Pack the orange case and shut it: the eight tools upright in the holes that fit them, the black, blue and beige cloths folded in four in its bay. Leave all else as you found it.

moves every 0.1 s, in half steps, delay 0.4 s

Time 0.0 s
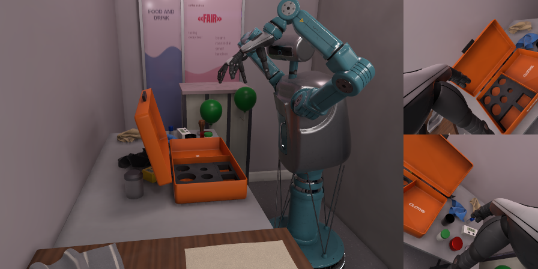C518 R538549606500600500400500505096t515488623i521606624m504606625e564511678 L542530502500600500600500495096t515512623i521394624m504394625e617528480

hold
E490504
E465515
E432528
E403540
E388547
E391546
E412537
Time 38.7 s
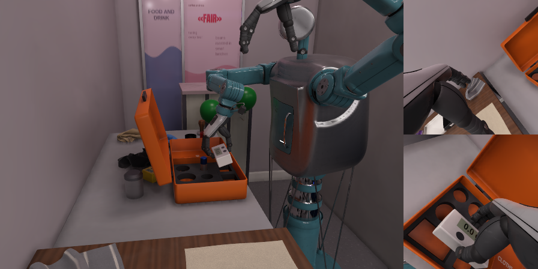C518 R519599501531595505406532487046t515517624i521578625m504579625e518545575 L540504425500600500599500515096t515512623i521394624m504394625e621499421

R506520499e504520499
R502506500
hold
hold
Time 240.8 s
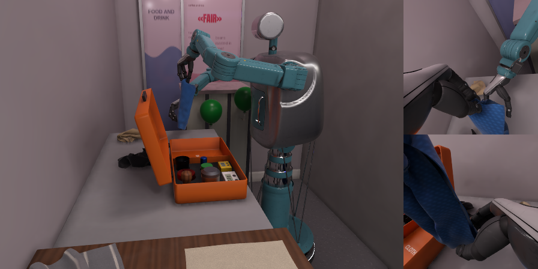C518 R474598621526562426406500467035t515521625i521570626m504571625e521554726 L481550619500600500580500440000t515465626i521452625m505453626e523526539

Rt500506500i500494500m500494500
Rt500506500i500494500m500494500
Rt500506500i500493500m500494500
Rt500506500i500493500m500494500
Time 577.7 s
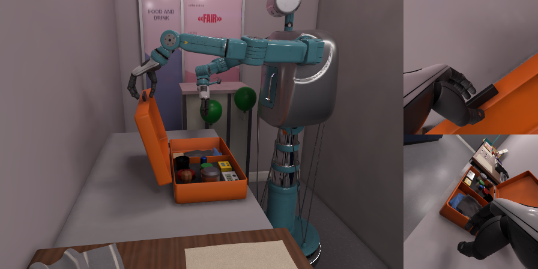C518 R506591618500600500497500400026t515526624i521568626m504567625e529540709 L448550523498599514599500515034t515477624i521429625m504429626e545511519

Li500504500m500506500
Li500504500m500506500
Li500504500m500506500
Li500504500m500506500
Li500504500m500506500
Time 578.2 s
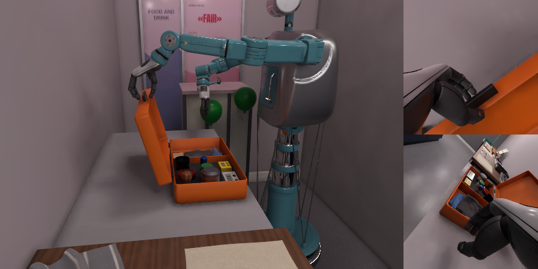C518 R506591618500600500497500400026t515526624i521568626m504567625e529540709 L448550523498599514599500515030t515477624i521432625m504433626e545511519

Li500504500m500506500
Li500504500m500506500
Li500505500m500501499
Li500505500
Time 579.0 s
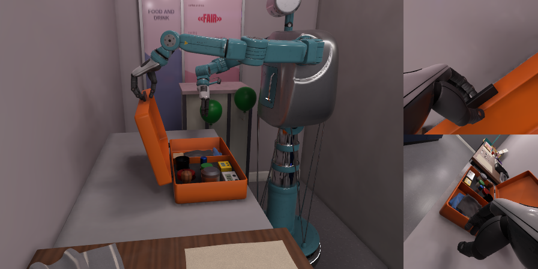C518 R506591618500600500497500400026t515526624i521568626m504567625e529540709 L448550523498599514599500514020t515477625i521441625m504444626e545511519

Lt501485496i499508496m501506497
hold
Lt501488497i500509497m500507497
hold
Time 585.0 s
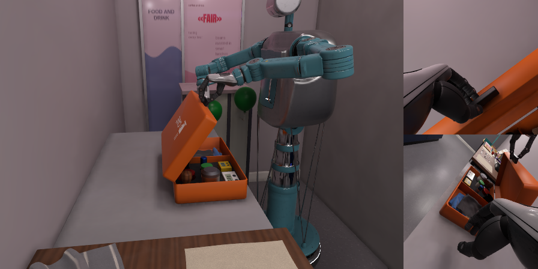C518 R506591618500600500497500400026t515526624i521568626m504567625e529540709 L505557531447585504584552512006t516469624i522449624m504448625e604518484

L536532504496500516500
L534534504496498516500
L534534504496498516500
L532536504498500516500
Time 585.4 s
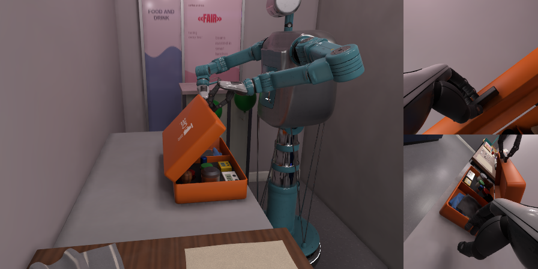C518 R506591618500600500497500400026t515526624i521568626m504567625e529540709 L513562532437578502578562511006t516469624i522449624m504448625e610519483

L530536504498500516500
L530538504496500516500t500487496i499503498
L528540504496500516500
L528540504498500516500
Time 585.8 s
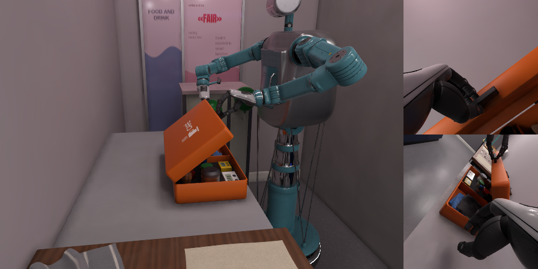C518 R506591618500600500497500400026t515526624i521568626m504567625e529540709 L520569533428570500569571510006t516470624i522449624m504448625e611521484

L526540502498500516500e476532506
L526542502496498516500
L524542502496498516500
L522544502498500514500
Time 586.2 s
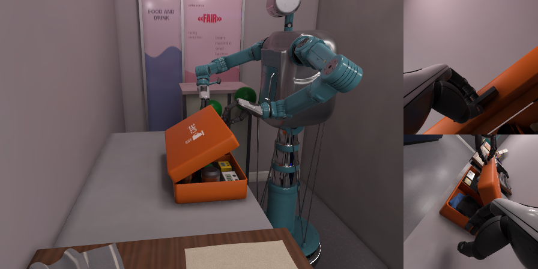C518 R506591618500600500497500400026t515526624i521568626m504567625e529540709 L526577534420560499560580509006t516469624i521449624m504448625e609527484

L520544502498500514500
L520544502498498514500
L518540502498498514500
L514536502498500514500
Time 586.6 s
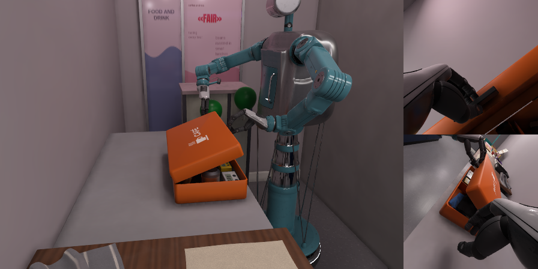C518 R505591618500600500497500400026t515526624i521568626m504567625e529541709 L531586535413549497549587507006t516469624i521448624m504448625e604535487

L512534502498500510500
L510530500498498508500
L508524500498498506500
L508518500498500506500
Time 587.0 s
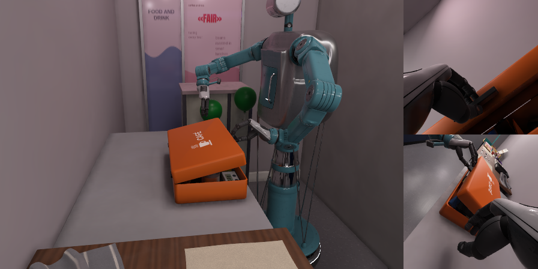C518 R505591618500600500497500400026t515526624i521568626m504567625e529541709 L534595536408539496539592506006t515469624i521448624m504448625e600545491

L506514500500500504500
L506510500500498502500e508512506
L504504500i500503500
hold
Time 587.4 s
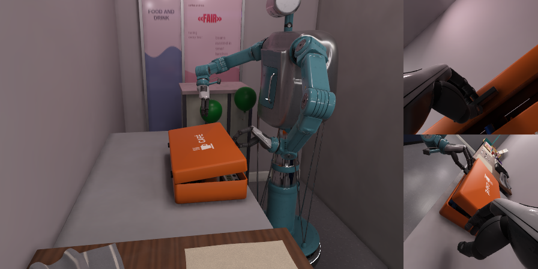C518 R505591618500600500497500400026t515526624i521568626m504567625e529541709 L536600536405532496532595505006t515469624i521448624m504448625e598552495

hold
hold
L504500500500500500500
L506504500
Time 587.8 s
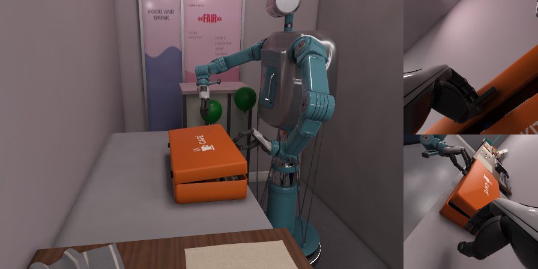C518 R505591618500600500497500400026t515526624i521568626m504567625e529541709 L536602536405530495530595504006t515469624i521448624m504448625e598555496

L506508500500500502500
L506510500
L506510500498500502500e510510506
L506510500498500502500e514512508
L506510500500500502500e512512508
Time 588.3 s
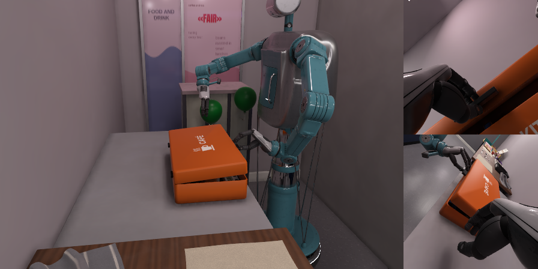C518 R505591618500600500497500400026t515526624i521568626m504567625e529541709 L536603536405529495529596504006t515469624i521448625m504448625e598556497

L506510500500498502500e510512506
L504508500500498502500e510510506
L504506500e510508504
L506506500500500502500e508506504
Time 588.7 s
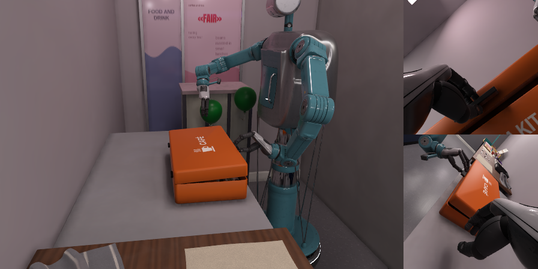C518 R505591618500600500497500400026t515526624i521568626m504567625e529540709 L537605536404527495527596503006t515469624i521448625m504448625e599558499

L504508500
L504506500500500500500
L504504500
L504506500500500502500
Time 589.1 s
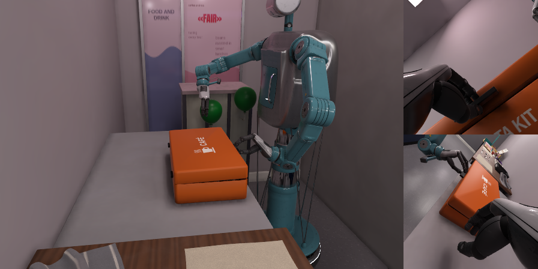C518 R505591618500600500497500400026t515526624i521568626m504567625e529541709 L537607536403524495524597504006t515469624i521448625m504448625e601561500

L504506500
L504508500498498500500e512508506
L504508500e516508506
L504510500500500500500
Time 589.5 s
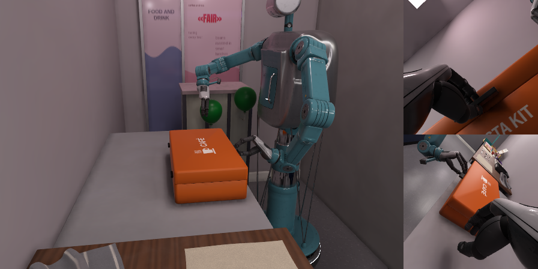C518 R505591618500600500497500400026t515526624i521568626m504567625e529541709 L537608536403523495523597503006t515469624i521448625m504448625e601563501

L504512500t501490497i499507497m501507496
L502514500500500500500
L500500500t501493497i499509496m501510495
Lt501494498i499511496
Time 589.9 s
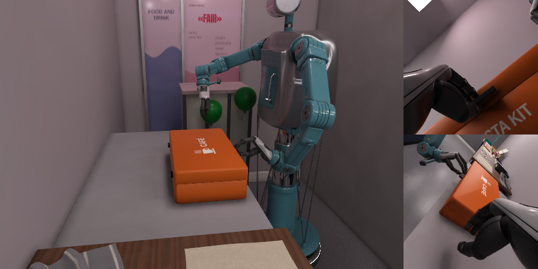C518 R506591618500600500497500400026t515526624i521568626m504567625e529540709 L537609536402520494520598503006t515467624i521446626m504446626e603564503

Li499509496
Lt502491497i499507497
L500502498
hold
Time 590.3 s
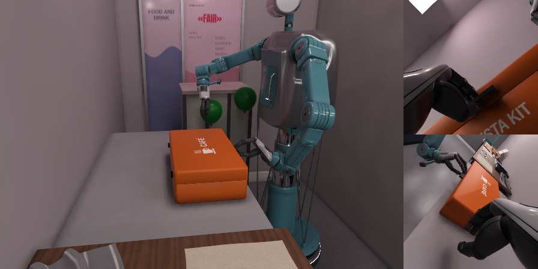C518 R506591618500600500497500400026t515526624i521568626m504567625e529541709 L537609536402519495518598503006t515466623i521444626m504444626e603565504

L500500500500500500500
hold
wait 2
L500500500500500500500
hold
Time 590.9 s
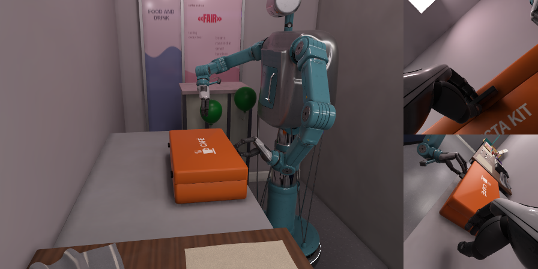C518 R506591618500600500497500400026t515526624i521568626m504567625e529540709 L537609536402519495518598503006t516467623i520446625m504446626e603565503

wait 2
Lt501492498i500505499m500506497
Lt500496499i500502499m500503499
Lt500501500i500499500m500499500
Lt500501500
Lt500502500i500498500m500498500
Lt500502500i500498500m500498500
Lt500504500i500495500m500495500
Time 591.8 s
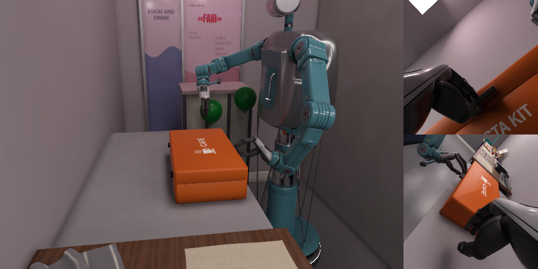C518 R506591618500600500497500400026t515526624i521568626m504567625e529540709 L537609536402518495518598503007t515468623i521446625m504446626e603565504

Lt500510500i500487500m500487499
Lt500515501i500482500m500485499
Li500484501m500486500
Lt500506500m500489500
Lt500501500i501495500m500491500
Lt500499500m500492500
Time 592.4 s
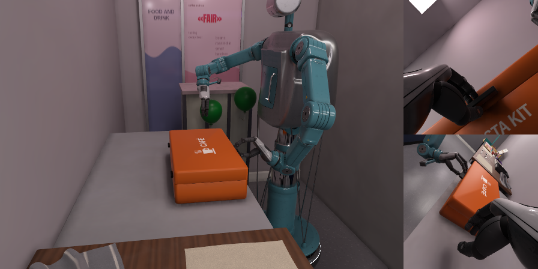C518 R506591618500600500497500400026t515526624i521568626m504567625e529540709 L537609536402518495518598503019t515473624i520440625m504439626e603565504

Li500499500m501493501
Lt500499500
L500502500500500498500m500500501
L502502500500500496500m500503500
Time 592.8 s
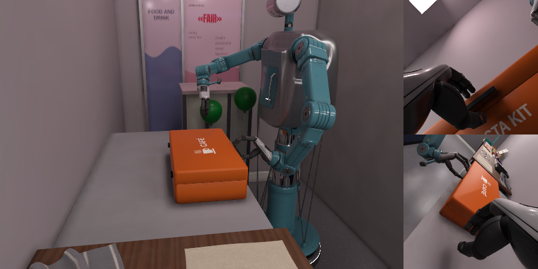C518 R506591618500600500497500400026t515526624i521568626m504567625e529540709 L538609536402518495518598503045t515484624i521424626m504426624e603565504

L504502500
L506500500m500502500
L518498500
L534496502e528498496
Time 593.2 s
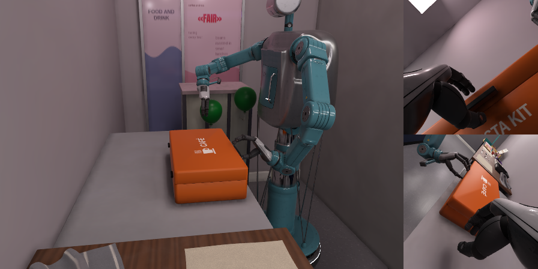C518 R506591618500600500497500400026t515526624i521568626m504567625e529540709 L537609536402519495518598503048t515484624i521423626m505419625e603565503

L546482501502498494500
L548466501502498486500
L540450497502500480500
L528438496504502476500
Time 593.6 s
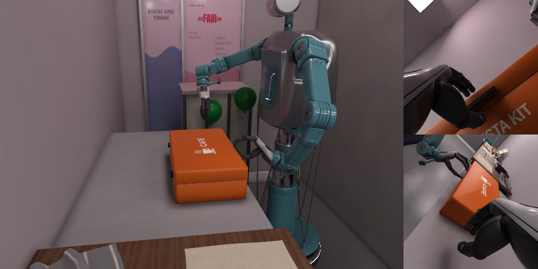C518 R506591618500600500497500400026t515526624i521568626m504567625e529540709 L539609536402520495520598503046t515483624i521423626m504422625e604564503

L520438496504500476500
L516446496504500478500
L514456496502500482500
L510466498502502488500
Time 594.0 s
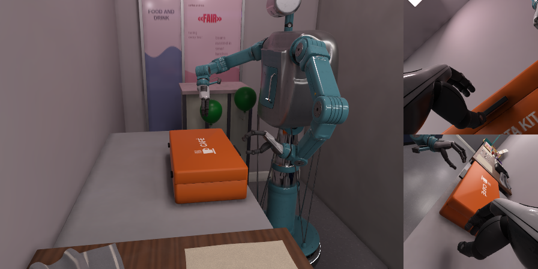C518 R506591618500600500497500400026t515526624i521568626m504567625e529541709 L549603536405529494529596504046t515483624i521423626m504423626e611557497

L506480498502502494500
hold
L500498500500500500500
L498500500
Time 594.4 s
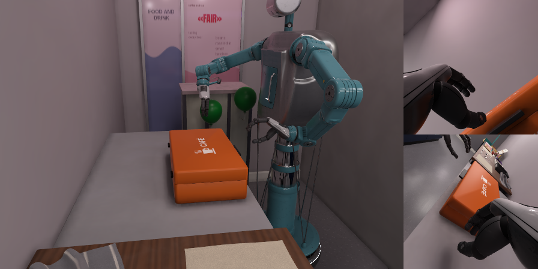C518 R506591618500600500497500400026t515526624i521568626m504567625e529541709 L553592535411545495545589506046t515483624i521423626m504423626e615542489

hold
hold
hold
hold
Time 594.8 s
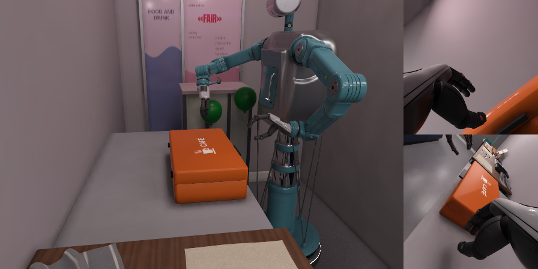C518 R506591618500600500497500400026t515526624i521568626m504567625e529541709 L553589535412548496548588507046t515483624i521423626m504423626e616538488

hold
hold
hold
hold
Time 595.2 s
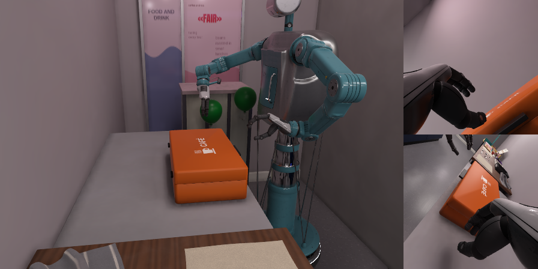C518 R506591618500600500497500400026t515526624i521568626m504567625e529541709 L553589535412548496548588507046t515483624i521423626m504423626e616538488

hold
hold
hold
hold
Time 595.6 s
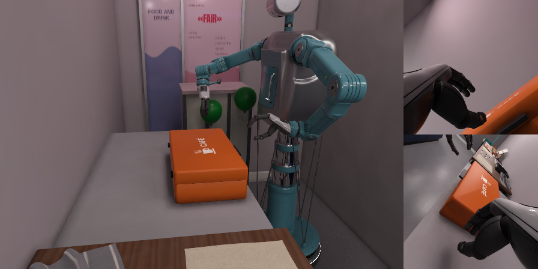C518 R506591618500600500497500400026t515526624i521568626m504567625e529540709 L553589535412548496548588507046t515483624i521423626m504423626e616538488

done
